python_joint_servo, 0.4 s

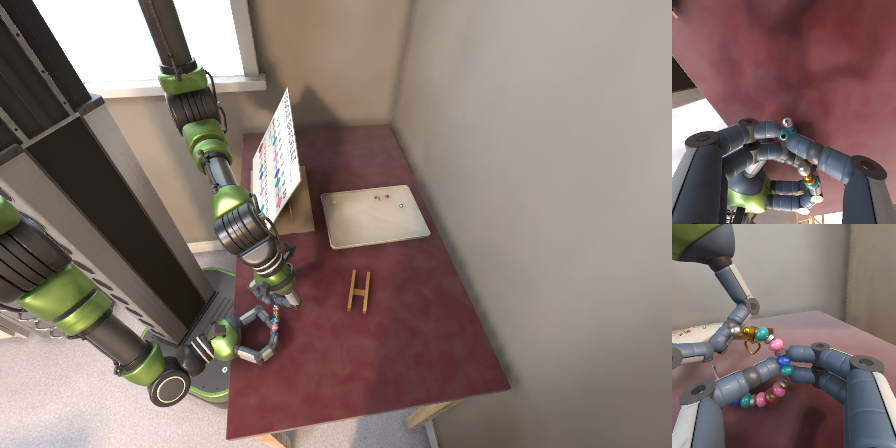R joints 14 -2 37 97 -86 -52, 432 -99 40, 88 48 -2, 47 -88 -5, 6, tips 0 -12 129, 12 11 131, -12 11 130. L joints -42 -2 89 -20 -61 -137, 393 -42 58, -13 -3 -99, 99 -10 -13, 3, tips 0 11 129, 12 -11 132, -12 -8 130. Torso joints 755. Base. Camera 625 -303 732, -20 61 -77, 94 35 2
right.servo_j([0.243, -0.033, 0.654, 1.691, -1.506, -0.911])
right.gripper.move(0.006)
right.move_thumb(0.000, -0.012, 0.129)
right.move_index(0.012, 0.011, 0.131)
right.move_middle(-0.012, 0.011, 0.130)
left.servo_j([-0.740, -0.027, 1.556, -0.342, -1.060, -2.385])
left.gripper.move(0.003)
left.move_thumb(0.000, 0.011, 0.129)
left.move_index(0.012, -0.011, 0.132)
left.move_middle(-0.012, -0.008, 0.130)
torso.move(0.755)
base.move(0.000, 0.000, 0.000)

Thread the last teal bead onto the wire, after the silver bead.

right.gripper.move(0.000)
right.move_thumb(0.000, -0.009, 0.128)
right.move_index(0.012, 0.007, 0.129)
right.move_middle(-0.012, 0.010, 0.130)
left.servo_j([-0.696, -0.024, 1.521, -0.243, -0.978, -2.522])
left.gripper.move(0.000)
left.move_thumb(0.000, 0.009, 0.129)
left.move_index(0.012, -0.007, 0.130)
